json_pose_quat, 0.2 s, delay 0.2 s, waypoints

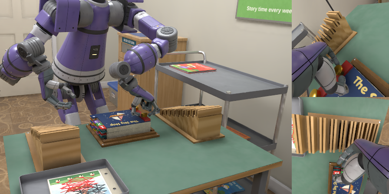R 365 -309 181, 64 65 -42, -30 -30 -91, 28, tips 15 26 125, 21 68 126, 4 69 125, -12 69 121. L 437 -11 73, 0 -1 -100, -51 -86 1, 20, tips 17 -22 107, 17 -70 108, 6 -45 62, -10 -43 56. Base. Camera 1292 -787 538, -70 64 -31, 66 75 4
{"right": {"position": [0.365, -0.309, 0.181], "rotation": [0.498, -0.779, 0.321, -0.204], "gripper": 0.028, "thumb": [0.015, 0.026, 0.125], "index": [0.021, 0.068, 0.126], "middle": [0.004, 0.069, 0.125], "ring": [-0.012, 0.069, 0.121]}, "left": {"position": [0.437, -0.011, 0.073], "rotation": [0.004, 0.965, -0.264, 0.001], "gripper": 0.020, "thumb": [0.017, -0.022, 0.107], "index": [0.017, -0.070, 0.108], "middle": [0.006, -0.045, 0.062], "ring": [-0.010, -0.043, 0.056]}, "base": [0.000, 0.000, 0.000]}

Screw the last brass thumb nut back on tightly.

{"right": {"position": [0.366, -0.308, 0.180], "rotation": [0.499, -0.779, 0.321, -0.205], "gripper": 0.029, "index": [0.021, 0.069, 0.126], "middle": [0.004, 0.068, 0.125], "ring": [-0.012, 0.067, 0.121]}, "left": {"position": [0.436, -0.012, 0.073], "rotation": [0.001, 0.978, 0.210, 0.003], "gripper": 0.019, "thumb": [0.017, -0.023, 0.107], "middle": [0.006, -0.044, 0.073], "ring": [-0.010, -0.041, 0.065]}}
